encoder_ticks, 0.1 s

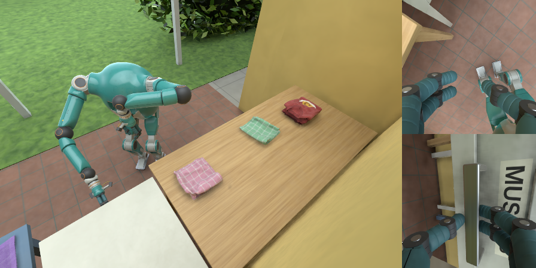R joints 87 32 -70 61 -150 9 -140, 735 38 667, 67 61 -43, 32 30 90, 14, tips 0 -14 146, 12 18 147, -12 17 146. L joints 138 75 -83 126 -66 87 -29, 397 145 930, 1 0 -100, -33 -94 0, 32, tips 0 25 145, 12 -24 146, -12 -24 146. Torso joints 336. Base. Camera 1075 551 1763, -65 -2 -76, -5 100 2
3036,2416,1248,2739,338,2154,456,14,0,-14,146,12,18,147,-12,17,146,3622,2899,1099,3483,1298,3040,1714,32,0,25,145,12,-24,146,-12,-24,146,336,0,0,2048

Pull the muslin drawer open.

3036,2416,1248,2739,338,2154,456,11,0,-14,145,12,18,147,-12,13,147,3622,2899,1099,3483,1298,3040,1714,32,0,25,145,12,-24,146,-12,-24,146,336,0,0,2048
